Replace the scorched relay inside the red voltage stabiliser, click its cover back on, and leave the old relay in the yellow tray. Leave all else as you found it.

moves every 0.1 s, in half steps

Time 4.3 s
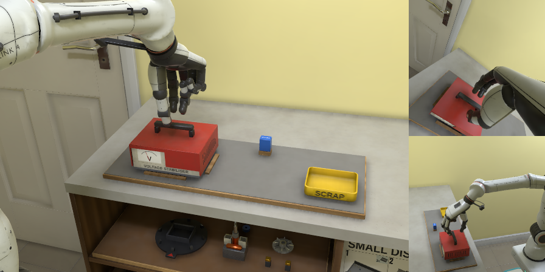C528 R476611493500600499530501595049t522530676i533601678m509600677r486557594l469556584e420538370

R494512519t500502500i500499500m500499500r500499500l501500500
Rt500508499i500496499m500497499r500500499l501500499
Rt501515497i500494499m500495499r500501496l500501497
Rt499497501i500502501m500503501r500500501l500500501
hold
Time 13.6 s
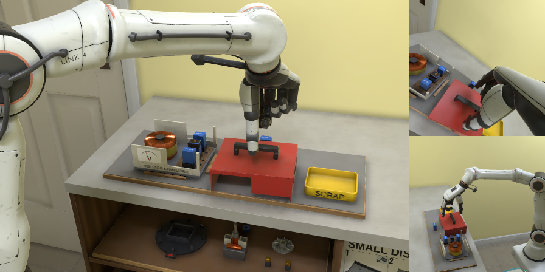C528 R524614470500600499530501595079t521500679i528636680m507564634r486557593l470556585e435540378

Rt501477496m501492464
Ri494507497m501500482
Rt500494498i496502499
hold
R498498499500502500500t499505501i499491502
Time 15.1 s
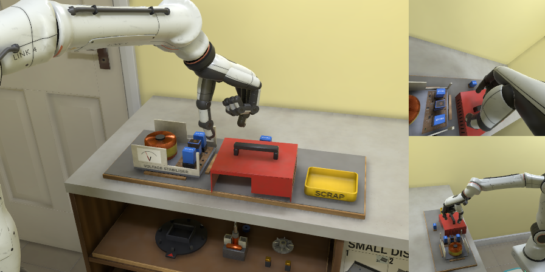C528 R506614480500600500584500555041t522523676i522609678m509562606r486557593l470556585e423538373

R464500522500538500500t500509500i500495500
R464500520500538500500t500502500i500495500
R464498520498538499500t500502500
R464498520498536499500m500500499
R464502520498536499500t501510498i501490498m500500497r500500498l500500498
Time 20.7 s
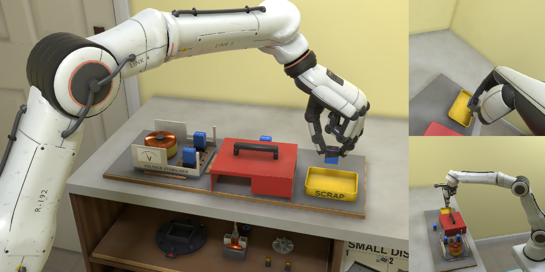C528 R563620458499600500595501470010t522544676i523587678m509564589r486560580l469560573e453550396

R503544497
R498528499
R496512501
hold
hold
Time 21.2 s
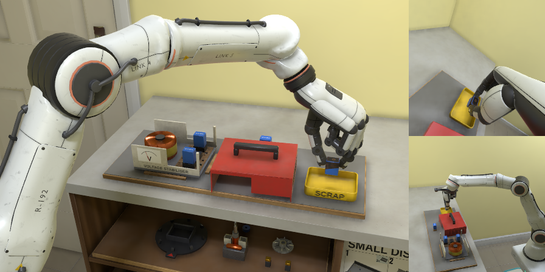C528 R564626458500600500595500470010t522545676i523587678m509564589r485561579l469560572e453550396

hold
R499510498t503523493i503476492
R499520498t502519494i502480493
R498526499t502516496i501483495
R498522499t502513496i502485495
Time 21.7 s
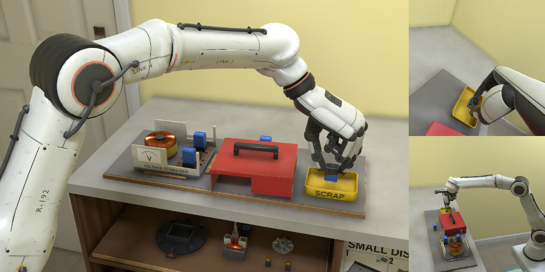C528 R564630458500600500595500470010t522544676i522588678m509564589r485561579l469560572e453551397

R496518499t502512497i502487496
R497512497t502511497i502488497
R499506498t501510497i501489497
Ri501490497
R498498499t501509498
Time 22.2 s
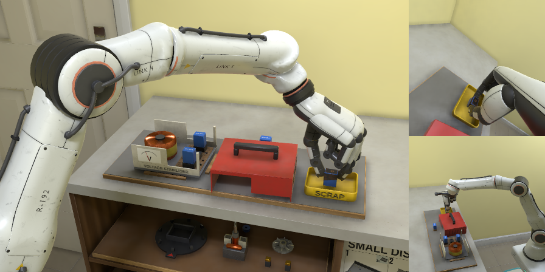C528 R564633458500600500595500470011t523543676i522588678m509564589r485561579l469560572e454551397

hold
Rt500507498i501493498
Rt500503499i500498499
R499500498t500500499i500501500
Rt500499500i500501500
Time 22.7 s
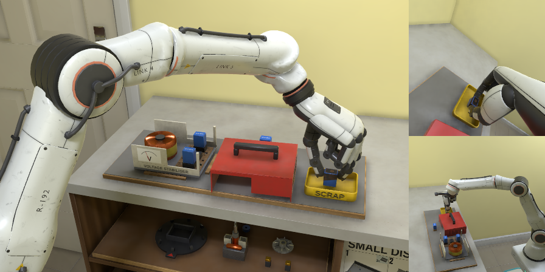C528 R564633458500600500595500470012t522542676i522588678m509564589r485561579l469560572e454551397

Rt500498500i500502500
R498500499t500498500i499502500
R498496499t500494500i499507500m500499502r500499502l500499502
R498484499t500489500i500512500m500500503r501496505l500500504
R498468499t500492501m500498510r500497509l500498505
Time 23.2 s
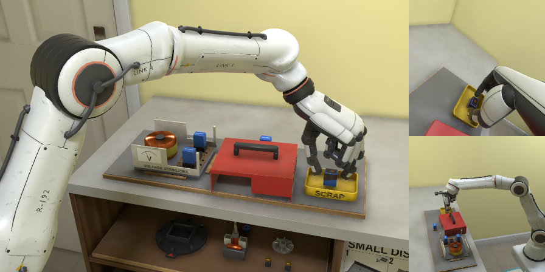C528 R564631458500600500595500470026t522533676i521598678m509563591r486558583l468559575e454551397

R498450501i500506500m500499506r500499506l502497508
R492438506m499500509r500500504l501498505
R478440525t499500500m499500508r500500503
R463454545r500500503l500500503
R454474561m500500503r500500503
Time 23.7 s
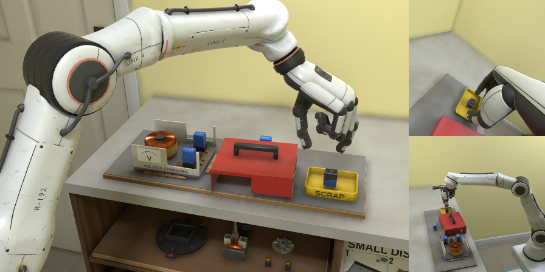C528 R558618466500600500595500470029t521531677i521602678m509562604r486557590l469556582e451550398

R448490568m500500502r500500503
R445500569r500500503l501499501
R446498567l501499501
R448498568r500500501
R448500568
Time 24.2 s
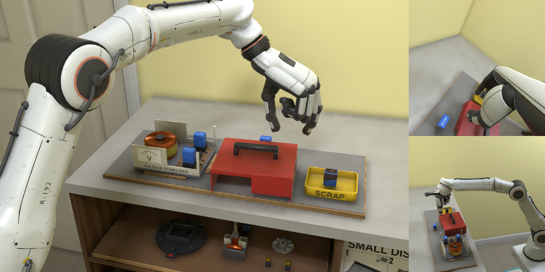C528 R543617485500600500595500469029t521531677i521602678m509561605r486557594l470555585e449553406

R446504567
R449510564
R459528550
R474542532
R486542517
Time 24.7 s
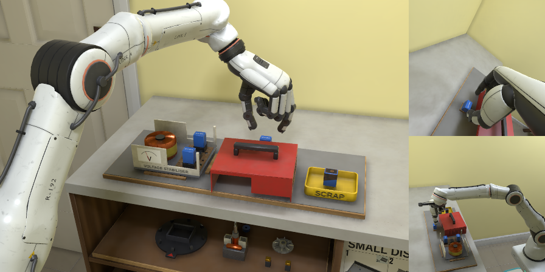C528 R533623498500600500595500469029t521531677i521602678m509561605r486557594l470555585e447557414

R494532505
R499516498
hold
hold
hold
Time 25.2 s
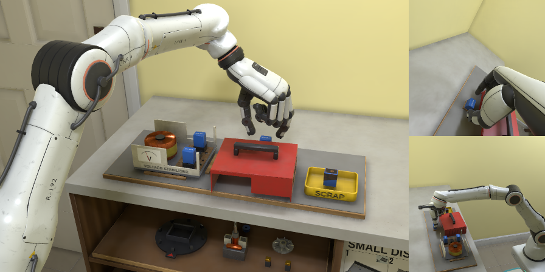C528 R532628499500600500595500470029t521531677i521602678m509561605r486557594l470555585e447558415

R499514498t500503500i500498500
R499528496t500508500i500492500
R501526496t500512500i500489500
R501514498t500511500i500488500
R499506498t500510500i501488500
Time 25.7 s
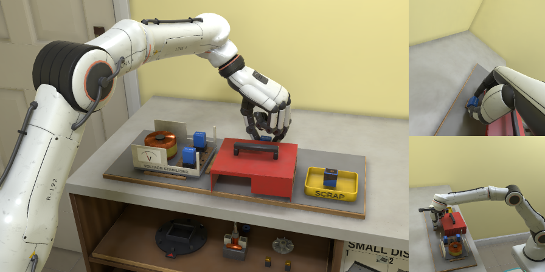C528 R532633499500600500595500470012t521543677i522591678m509561605r486557594l470555585e447558415

Rt500502499i500496499m500500499
Rt501510497i501490497m500500496r500500497l500501497
Rt502521493i503481493m500499495r500500496l501500496
Rt503527491i504476491m500500495r500500496l501501496
Rt503525491m500500495r500500496l501501496
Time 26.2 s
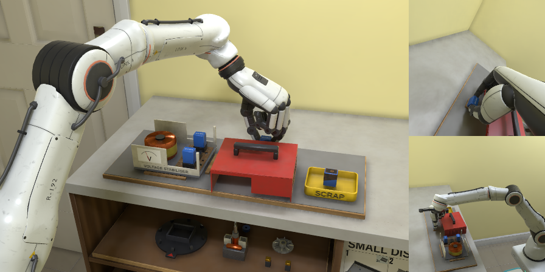C528 R532633498500600500595500470008t522545676i522588678m509561601r486557590l470556581e447558415

Rt503527491i504474491m500500495r500500496
Rm500500496r500501496l501501497
Rm500500496r500501496l500501497
Rm500500496r500501496l500501497
R498496499
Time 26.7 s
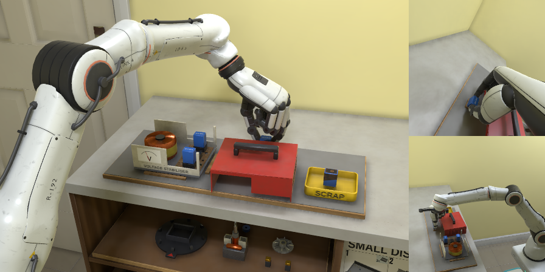C528 R532633498500600500595500470008t522545676i522588678m509562594r486558584l470558576e447558415

R498486499m500501496r499501496l500501497
R499474498
R501454498
R498440499m500501498r500502499l500501499
R482424497
